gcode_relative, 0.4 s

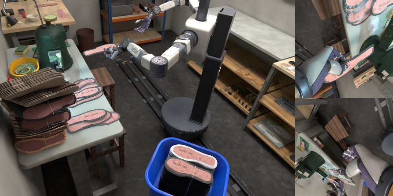R 597 -80 919, 37 93 0, 12 -5 -99, 47, tips 15 16 124, 20 78 125, 4 77 126, -12 78 122, -27 80 109. L 573 398 919, 98 -21 -2, -1 -18 98, 0, tips 15 -39 124, 20 -54 125, 4 -51 125, -13 -48 121, -28 -49 109. Base. Camera -275 1541 1706, 31 -69 -65, -89 -45 6

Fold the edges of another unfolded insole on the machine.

T1 G91 G1 X0.0 Y0.0 Z0.0 A0.0 B0.0 C0.0 S46.8
T2 G91 G1 X2.3 Y104.7 Z-0.4 A-0.1 B-0.1 C13.6 S0.0
T2 M100 (middle) 0.2 0.9 -0.1
T2 M100 (ring) -0.2 -0.9 0.9
